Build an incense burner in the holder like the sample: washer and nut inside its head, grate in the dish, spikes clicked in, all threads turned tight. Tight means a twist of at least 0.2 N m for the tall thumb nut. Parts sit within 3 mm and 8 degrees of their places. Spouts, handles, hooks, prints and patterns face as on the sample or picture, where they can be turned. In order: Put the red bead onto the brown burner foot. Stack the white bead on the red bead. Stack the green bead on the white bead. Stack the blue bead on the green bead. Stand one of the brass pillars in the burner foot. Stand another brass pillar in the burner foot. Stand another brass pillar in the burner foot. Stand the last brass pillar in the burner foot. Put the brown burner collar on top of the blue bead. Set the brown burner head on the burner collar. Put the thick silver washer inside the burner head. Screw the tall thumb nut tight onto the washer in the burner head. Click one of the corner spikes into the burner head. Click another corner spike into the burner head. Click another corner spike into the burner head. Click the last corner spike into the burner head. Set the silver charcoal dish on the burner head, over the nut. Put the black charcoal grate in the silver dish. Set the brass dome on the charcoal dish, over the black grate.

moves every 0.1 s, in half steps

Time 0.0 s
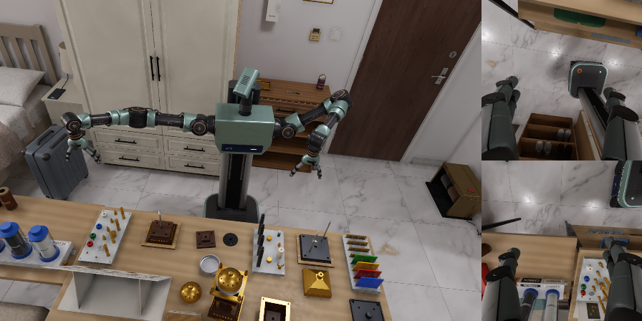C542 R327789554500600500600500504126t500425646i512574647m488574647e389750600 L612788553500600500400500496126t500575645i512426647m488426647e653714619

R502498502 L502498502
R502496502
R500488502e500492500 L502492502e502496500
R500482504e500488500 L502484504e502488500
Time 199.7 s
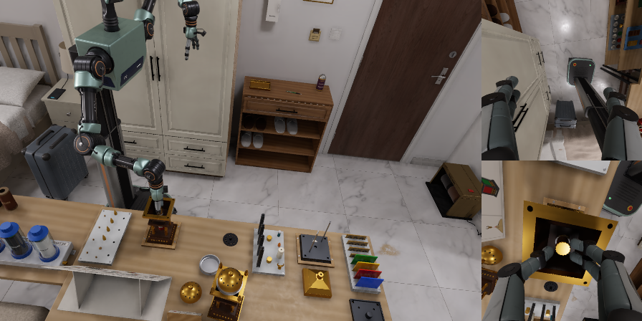C542 R433791487500600500472500596025t500479645i512521646m488520646e360730518 L448698694500600500476500403126t500575645i512426647m488426647e396624751

R498496500498398500500
R498500502500402500500
R498506502500438500500
R498510502500478500500
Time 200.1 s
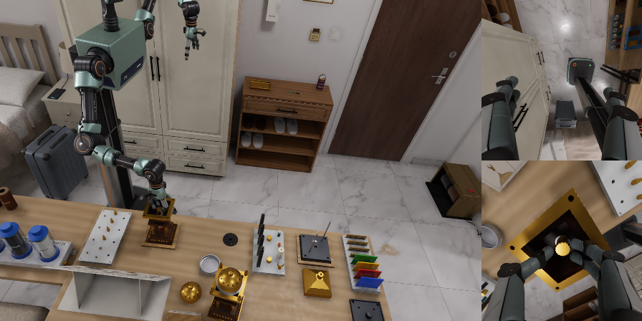C542 R434791487500600500420500561025t500479645i512521646m488520646e360731519 L448698694500600500476500403126t500575645i512426647m488426647e396624751

hold
R498502500
R498500500t500500501
Ri500500501
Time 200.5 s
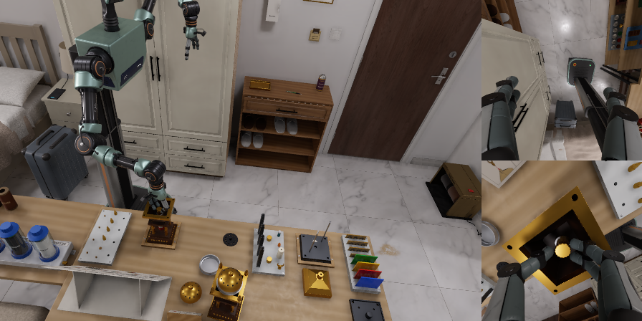C542 R434792487500600500419500559025t500478646i512521647m488520646e361731519 L448698694500600500476500403126t500575645i512426647m488426647e396624751

hold
Rt500505500i500496500m500496500
R498500500i500495500
Rt500505500i500494500m500496500
Rt500500499i500495500m500501500
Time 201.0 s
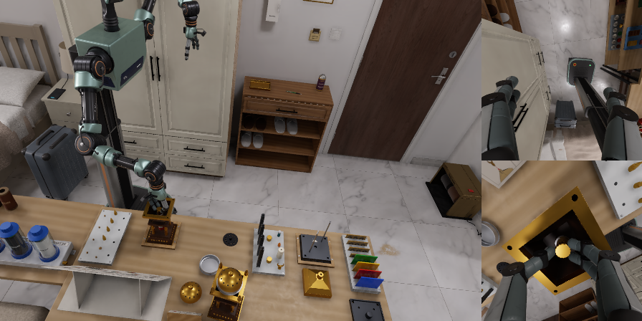C542 R434792487500600500419500559019t500482646i512517647m488518647e361731519 L448698694500600500475500403126t500575645i512426647m488426647e396624751

R498498500500518500500t500512495i500491497m500491497
R498500500500558500500t500526487i500481491m500481492
R498500500500588500500t500527486i500480490m500479491
R496498500500600498500t500526487
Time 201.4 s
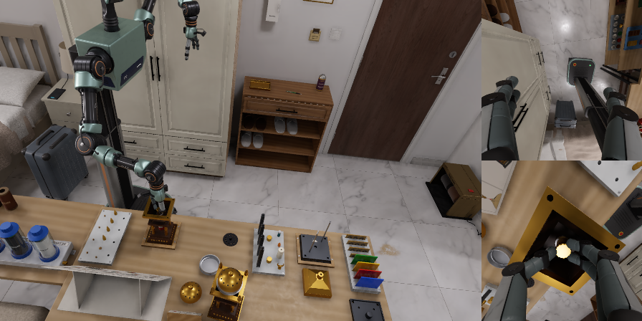C542 R434793487499600500454500589015t500484645i512515646m488516646e361731519 L448698693500600500476500403126t500575645i512426647m488426647e396624751

R496498500500602498500
R496498500500602500500t500526487i500480491
R496498500500602500500m500480492
R496498500500602500500t500527486i500479490m500479491
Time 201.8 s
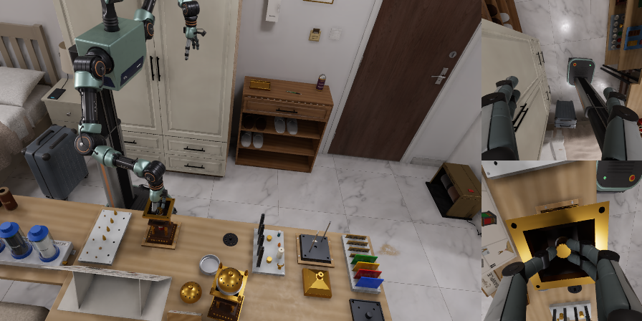C542 R433793487500600500527500596015t500484645i512515646m488516646e360731519 L448698694500600500476500403126t500575645i512426647m488426647e396624751

R496498502500602498500t500528485
R496498502500602498500i500478490m500478491
R496498502500604500500t500529484i500477489m500478490
R496498502500602500500m500477490
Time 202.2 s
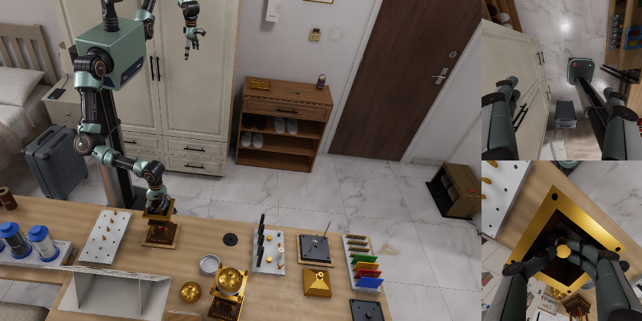C542 R433793487500600500586500551014t500484645i512515646m488516646e360731519 L448698693500600500476500403126t500575645i512426647m488426647e396624751

R498498502500602500500t500530483i500476488
R498498502500602500500m500476489
R498498502500602500500t500531482i500475488
R498498502500604500500m500475488
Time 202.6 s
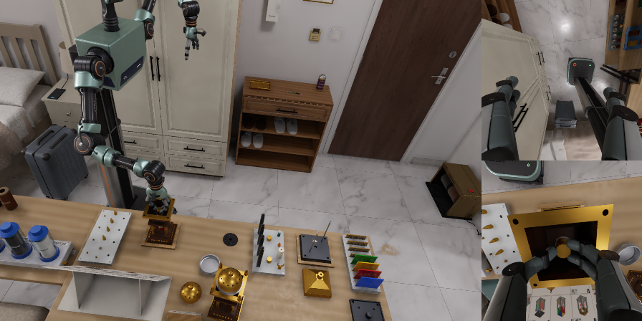C542 R433793488500600500598500479014t500484645i512515646m488516646e360731519 L448698694500600500476500403126t500575645i512426647m488426647e396624751

R498498502500604500500t500532481i500474487
R498498502498602500500m500474488
R500498502498600500500t500533480i500473486m500474487
R500498502500602498500t500534479m500473487
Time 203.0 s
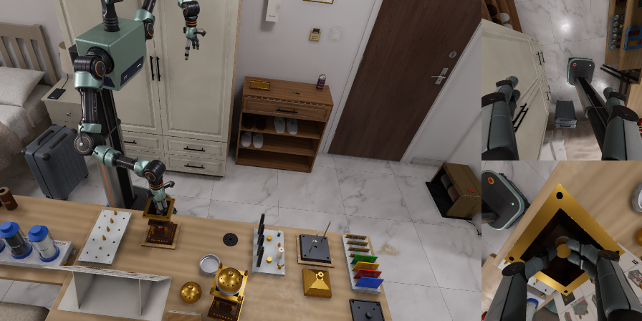C542 R433793488499600499557500418014t500484644i512515646m488516646e360731519 L448698694500600500476500403126t500575645i512426647m488426647e396624751

R500498500500602498500i500472486
R500498500500604498500
R500498500500594500500
R500498500500576500500
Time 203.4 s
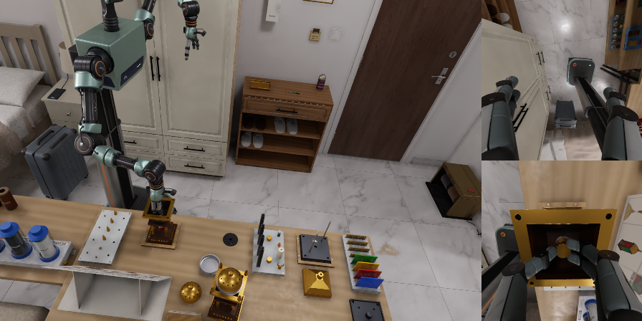C542 R433793488500600500491500400014t500484644i512515646m488516646e360731520 L448698694500600500476500403126t500575645i512426647m488426647e396624751

R498498500500554500500
R498498500500536500500
R498498498500524500500
R496498500500520500500
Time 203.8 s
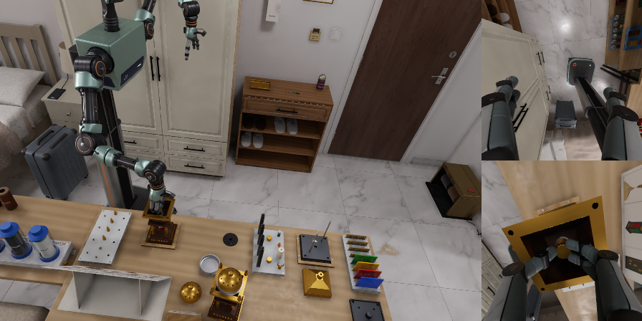C542 R434793488500600500467499406013t500484644i512513646m488516646e361732520 L448698694500600500476500403126t500575645i512426647m488426647e396624751

R496498500500518500500
R496498500500518500500
R496498500500520500500
R496498502500520500500i500476487m500471486
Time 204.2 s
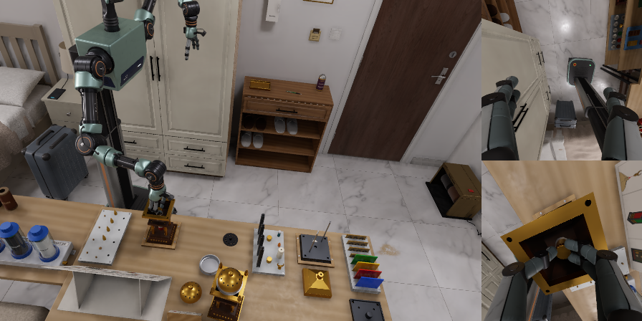C542 R434793488499600499455499411013t500485644i512512646m488517646e361732520 L448698693500600500476500403126t500575645i512426647m488426647e396624752

R496498502500520500500
R498498500500492500500
hold
hold
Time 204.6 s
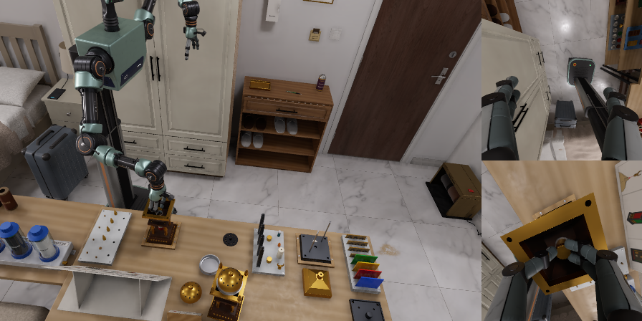C542 R434793488499600499456499410013t500485644i512512646m488517646e361732520 L448698694500600500475500403126t500575645i512426647m488426647e396624752

hold
hold
R496496500t500518492i500487495m500484494
Rt500499500i500499500m500499500
Rt500499500i500501500m500501500
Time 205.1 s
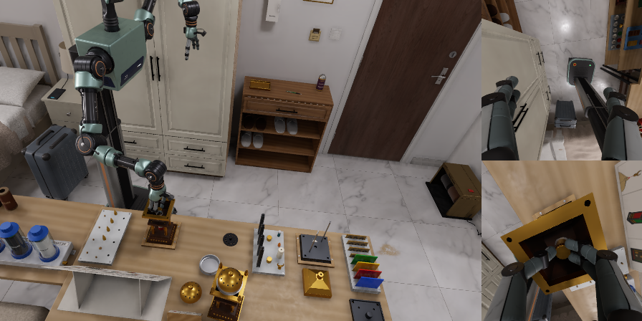C542 R434793488499600499456499410016t500482645i512513646m488518646e361732520 L448698693500600500476500403126t500575645i512426647m488426647e396624752

Rt500498500i500503500m500502500
Rt500499500m500503500
hold
R498498502t500499499i500501499
Rm500500499
R498494502m500499500
R498480502t500501500
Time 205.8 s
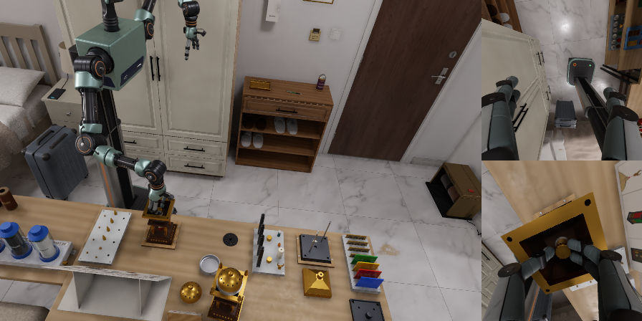C542 R434792488499600499456499410022t500480644i512517646m488520646e361731520 L448698693500600500475500403126t500575645i512426647m488426647e396624752

R496466500500502500500
R492462501500504500500i500502500
R482466502500508500500t500499501i500503501m500501500
R456470503500514498500t500498501i500503501
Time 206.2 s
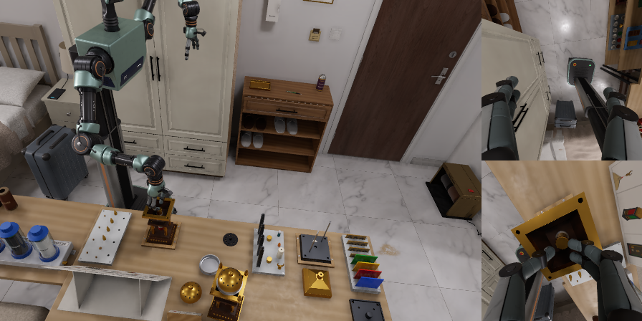C542 R432786488499600499453499412021t500481644i512518646m488520646e358729516 L448698694500600500476500403126t500575645i512426647m488426647e396624751

R430474504500518498500t500498501
R412484508502520500500i500502500
R407494513502520500500t500499500i500501500
R409518518502522500500t500499500
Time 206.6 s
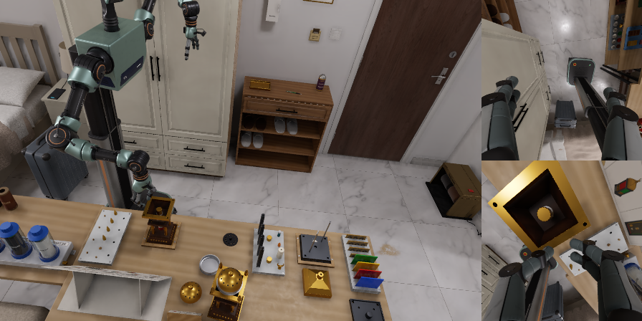C542 R416782490500600499441499419025t500479645i512520646m488521646e338713505 L448698693500600500475500403126t500575645i512426647m488426647e396624752

R416546522502524500500
R424566523502522500500
R430574520502518500500
R426580519500516500500
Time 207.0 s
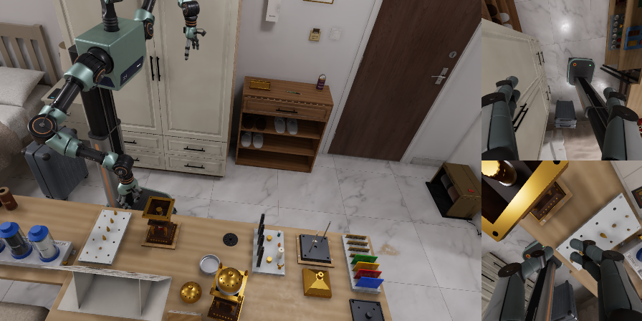C542 R399795494500600500429500429025t500478645i512520646m488521647e328701502 L448698694500600500476500403126t500575645i512426647m488426647e396624751

R423578517500514500500
R421576515500512500500
R421574515500512500500
R423570513500512500500
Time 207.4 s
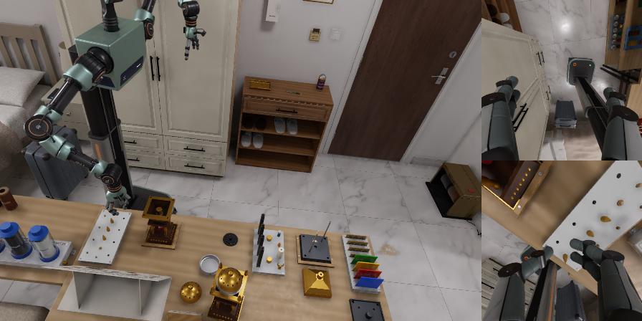C542 R382813498500600500422500437025t500478645i512520646m488521647e319707509 L448698693500600500475500403126t500575645i512426647m488426647e396624751

R429564512500512500500
R445554510500512500500
R466536506500510500500
R484520502500508500500
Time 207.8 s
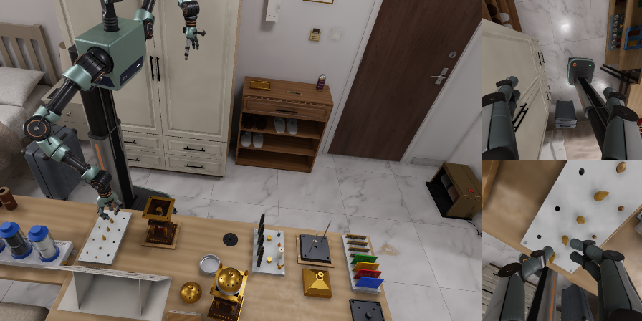C542 R371824500500600501417500444025t500478645i512520646m488521647e314713516 L448698694500600500476500403126t500575645i512426647m488426647e396624751

hold
R500500502
hold
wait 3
R500498500
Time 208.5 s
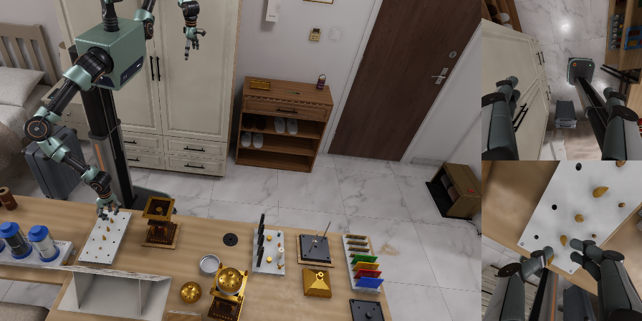C542 R370825500500600501416500445025t500478645i512520646m488521647e314714517 L448698694500600500476500403126t500575645i512426647m488426647e396624751

hold
hold
R500510498498498500500t500502500i500498500m500498500
R500522496t500504500i500496500m500495500
R500528498t500504500
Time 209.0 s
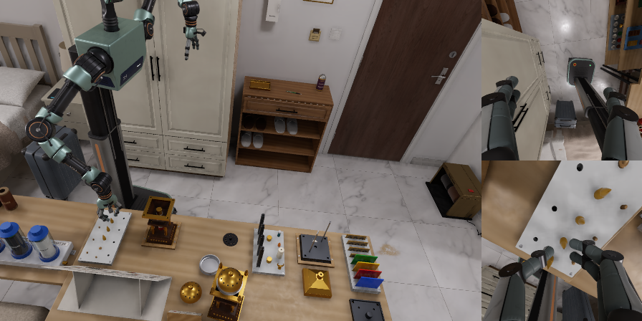C542 R371828499500600500417500444022t500480645i512519646m488519647e315716519 L448698694500600500476500403126t500575645i512426647m488426647e396624751

R500526498t500503499m500497499
R500524500t500515494i500489496m500489496
R500522500t500505499i500497499m500496499
R500512500t500512496i500491497m500490497
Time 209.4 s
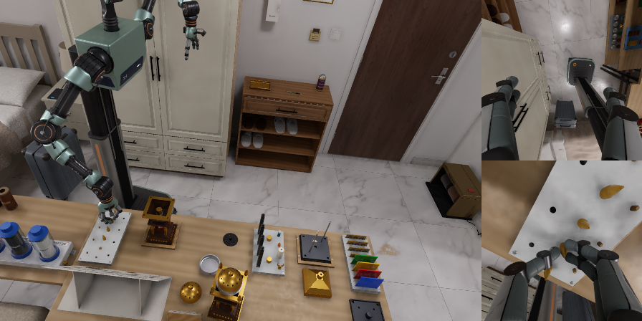C542 R371833499500600500417500444004t500490642i512511644m488511644e316722524 L448698694500600500476500403126t500575645i512426647m488426647e396624751

Rt500493503i500504502m500505502
Rt500491504i500505503m500506503
Rt500490504i500506503m500507503
Rt500496501m500503501
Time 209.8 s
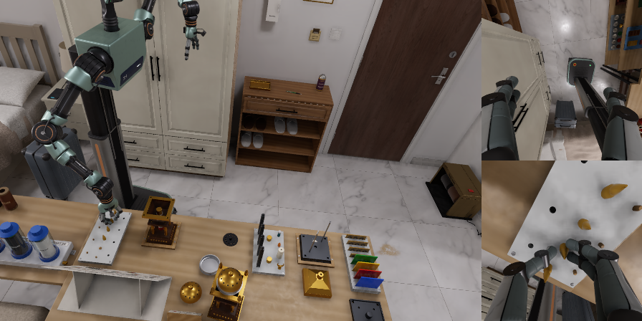C542 R371834499500600500417500444016t500483646i512515647m488516647e317723524 L448698694500600500476500403126t500575645i512426647m488426647e396624751

Rt500500499i500501500m500500499
Rt500507499i500494499m500493499
R498500500t500506500m500494500
Rt500505500i500494500
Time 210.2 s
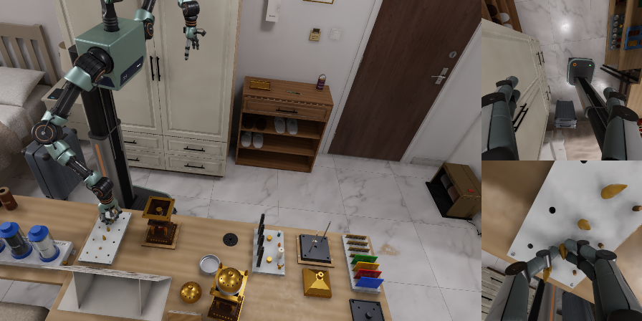C542 R371834499500600500417500444008t500487646i512511646m488512647e317723524 L448698694500600500476500403126t500575645i512426647m488426647e396624751

Rt500505500i500495500m500495500
R500500502t500501500i500498500m500499500
R500500502500498500500t500503499i500498499m500497499
Rt500506497i500497498m500495498
hold
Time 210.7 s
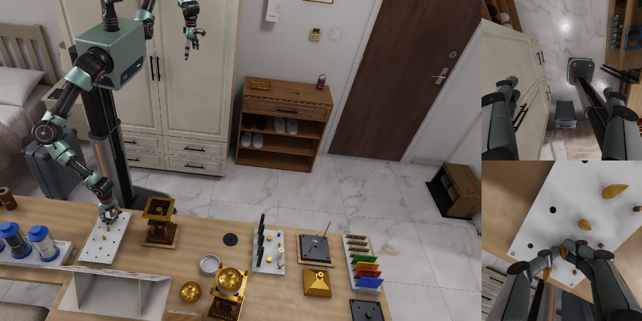C542 R371834499500600500417500444005t500488646i512510647m488511647e317723524 L448698694500600500476500403126t500575645i512426647m488426647e396624751

R498496500t500506498i500495498m500494498
R498488500
R498482500
R498480500
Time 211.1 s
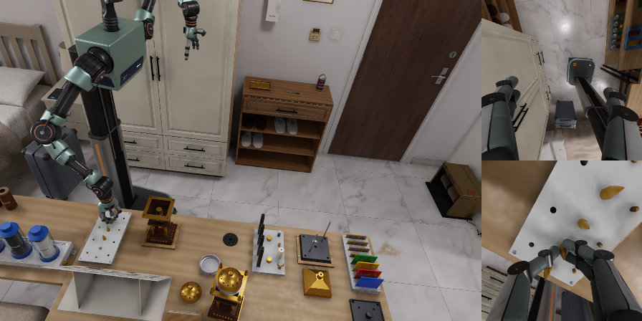C542 R371832499500600500417500444004t500489646i512509646m488510647e316721523 L448698694500600500476500403126t500575645i512426647m488426647e396624751

R498484502
hold
hold
hold
hold
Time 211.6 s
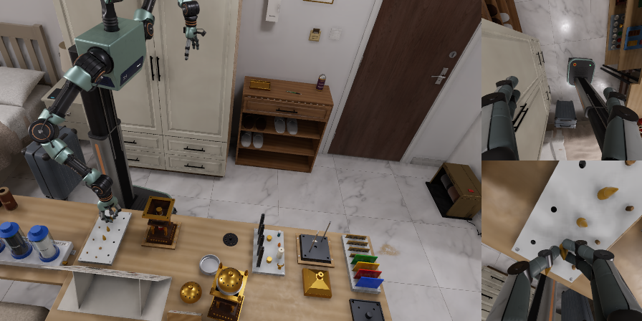C542 R371830499500600500417500444004t500489646i512509646m488510647e315719521 L448698694500600500476500403126t500575645i512426647m488426647e396624751

R508486501
R521470504
R541452507
R560442511
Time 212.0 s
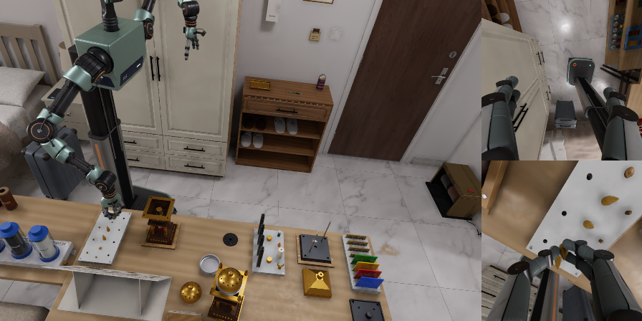C542 R377823500500600500417500444004t500489646i512509646m488510647e316717518 L448698694500600500476500403126t500575645i512426647m488426647e396624751

R570432514
R574424518
R571422518
R566418517502502500500
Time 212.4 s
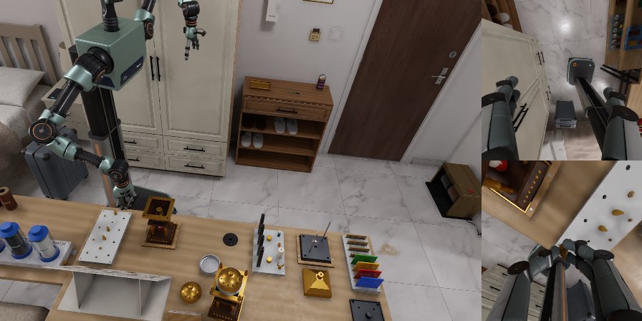C542 R393807503500600500417500444004t500489646i512509646m488510647e321714513 L448698694500600500476500403126t500575645i512426647m488426647e396624751

R564416515
R564416513
R568418510
R573422508
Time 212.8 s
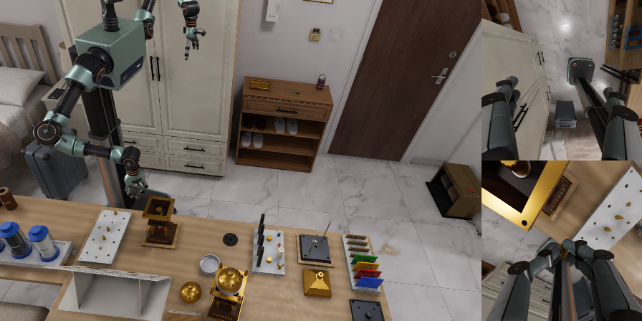C542 R407790505500600500417500444004t500489646i512509646m488510647e329712508 L448698693500600500476500403126t500575645i512426647m488426647e396624751

R581436503
R590446498
R596464495
R602478494
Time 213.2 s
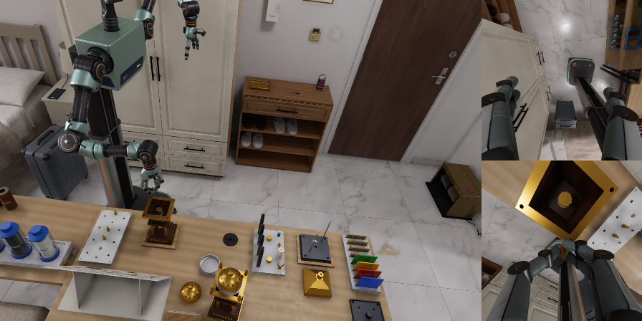C542 R427780505500600501417500444004t500489646i512509646m488510647e346727515 L448698694500600500476500403126t500575645i512426647m488426647e396624751

R598494493i500497499
R590504494
R564510495
R540510495
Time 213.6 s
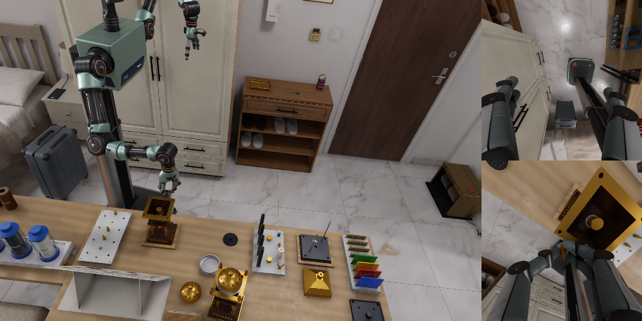C542 R445781503499600501417500444004t500489646i512509646m488510647e369735526 L449699694500600500475500403126t500575645i512426647m488426647e396624751

R516504496
hold
hold
hold
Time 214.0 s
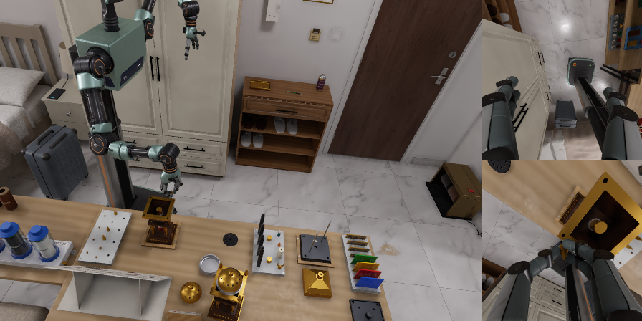C542 R446781503500600500417500444004t500489646i512509646m488510647e371735527 L448698694500600500475500403126t500575645i512426647m488426647e396624752

R498500500
hold
hold
R496500500
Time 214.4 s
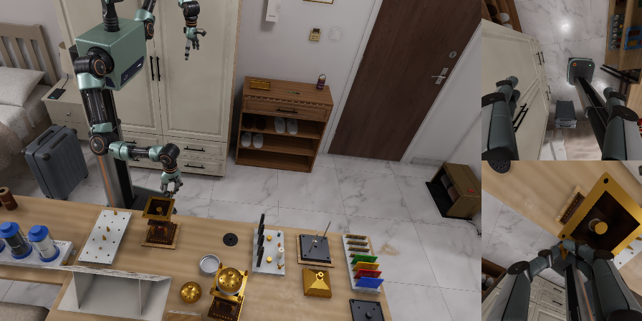C542 R446782503500600500417500444004t500489646i512509646m488510647e371735527 L448698694500600500476500403126t500575645i512426647m488426647e396624751

hold
hold
hold
hold
R505500491
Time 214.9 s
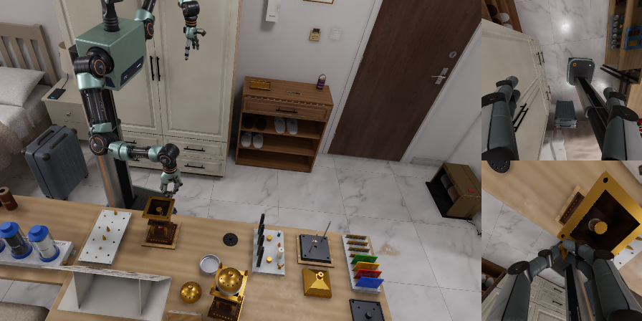C542 R446782503500600500417500444004t500489646i512509646m488510647e371735527 L448698694500600500475500403126t500575645i512426647m488426647e396624752

R508500485500502498500
R508502485
R505502489
R502502496
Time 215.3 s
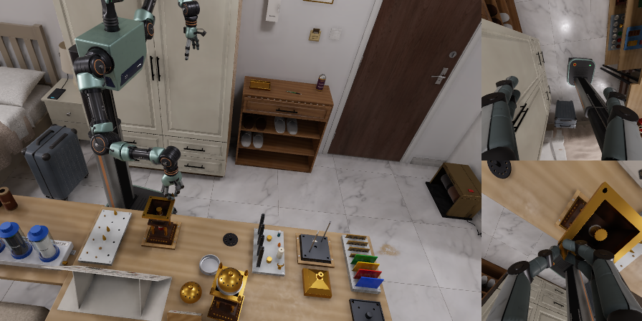C542 R448783500501600500416501445004t500489646i512509646m488510647e373734527 L448698694500600500476500403126t500575645i512426647m488426647e396624752

R498504500
R498506500
R496506500
R498504500
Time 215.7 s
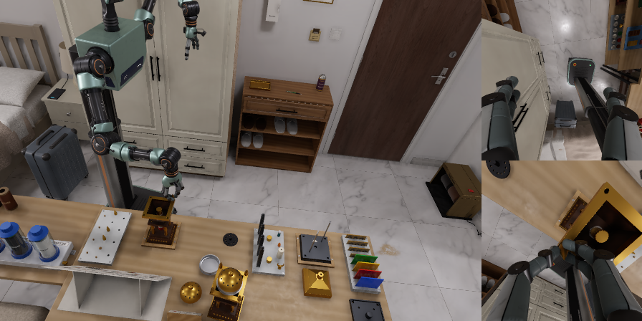C542 R448784500501600500416501445004t500489646i512509646m488510647e373735527 L448698694500600500476500403126t500575645i512426647m488426647e396624752

hold
hold
Rt500505498i500498500
Rt500504498m500495498
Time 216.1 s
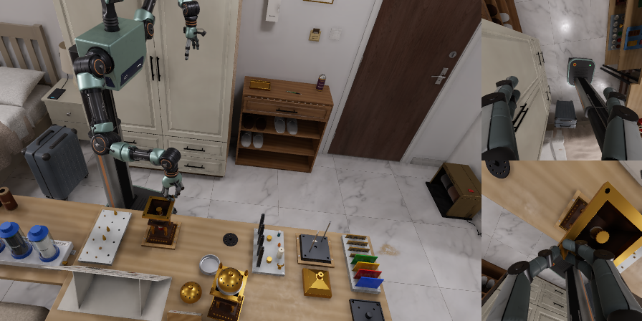C542 R448785500501600500416501445004t500489646i512509647m488510647e373735527 L448698694500600500476500403126t500575645i512426647m488426647e396624752

hold
R496496502
hold
hold
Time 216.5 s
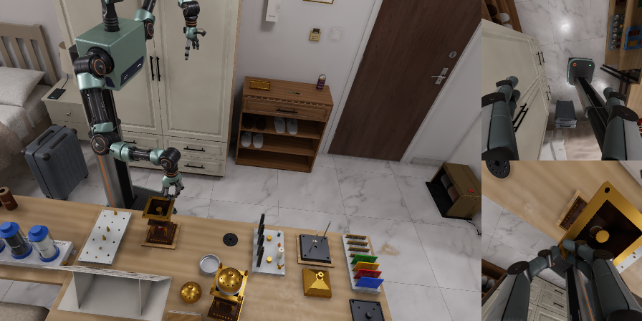C542 R448784500501600500416501445004t500489645i512509647m488510647e373735527 L448698694500600500476500403126t500575645i512426647m488426647e396624752

hold
R498504500t500509496i500494497m500491496
R498510500t500516493i500489495m500486494
R498512500t500521489i500485493m500482491
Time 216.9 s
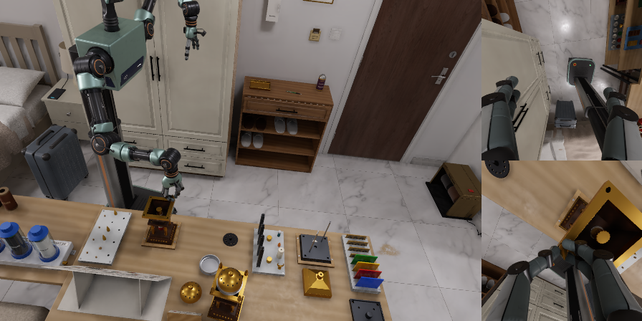C542 R448786500501600500416501445002t500490645i512509646m488509646e373735527 L448698694500600500476500403126t500575645i512426647m488426647e396624752

R498512500
R498516500t500523487i500484492m500481490
R496520500t500525485i500482491m500479489
R496524498t500527484i500480490m500477488
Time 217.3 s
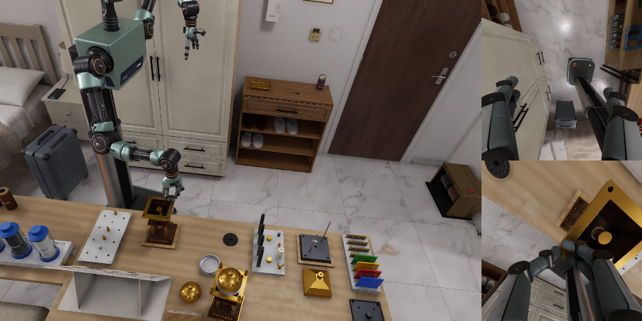C542 R448786500501600500416501445000t500491644i512508646m488509646e374735528 L448698694500600500475500403126t500575645i512426647m488426647e396624751

R496528498t500527483i500479489m500478489
R496528498
R496526498
R496518498
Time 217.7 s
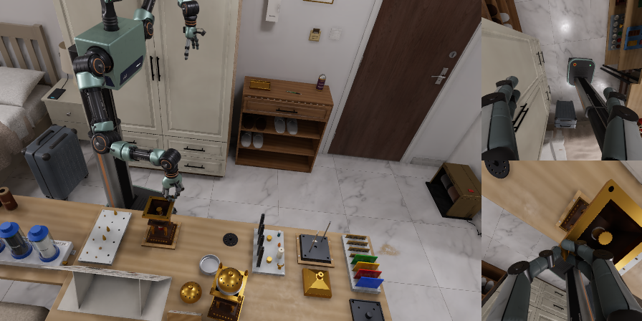C542 R448787500501600499416501445000t500492644i512508645m488509646e374735528 L448699695500600500476500403126t500575645i512426647m488426647e396624751

R496510498
R496502498
R496494498
hold
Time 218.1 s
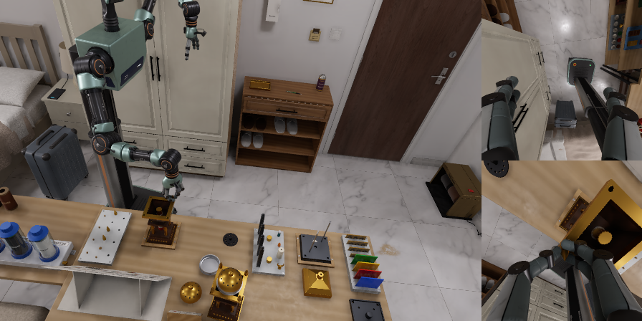C542 R448786500500600500416500445000t500491644i512507645m488509646e374735528 L448699694500600500476500403126t500575645i512426647m488426647e396624751

hold
hold
hold
R496494500t500520489i500484493m500482492
Rt500507497i500494498m500494498
